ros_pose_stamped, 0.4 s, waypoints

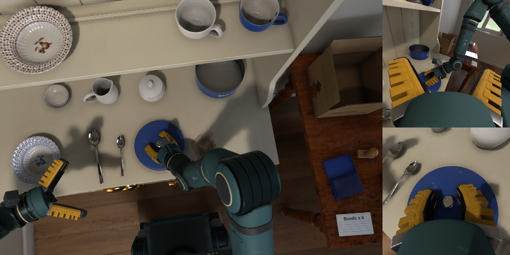R 536 9 36, 64 48 -61, 60 -80 0, 37. L 421 182 313, 29 -95 -7, -95 -30 6, 87. Camera 388 -79 1028, 18 -3 -98, -14 -99 0
right_pose: {position: {x: 0.5358, y: 0.0088, z: 0.0360}, orientation: {x: -0.850, y: -0.284, z: -0.421, w: 0.140}}
right_gripper: {position: 0.0374}
left_pose: {position: {x: 0.4211, y: 0.1821, z: 0.3125}, orientation: {x: 0.602, y: -0.415, z: 0.536, w: 0.422}}
left_gripper: {position: 0.0870}

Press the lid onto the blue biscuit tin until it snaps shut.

right_pose: {position: {x: 0.5357, y: 0.0078, z: 0.0333}, orientation: {x: -0.852, y: -0.285, z: -0.417, w: 0.139}}
right_gripper: {position: 0.0024}
left_pose: {position: {x: 0.4216, y: 0.1822, z: 0.3124}, orientation: {x: 0.602, y: -0.415, z: 0.535, w: 0.422}}
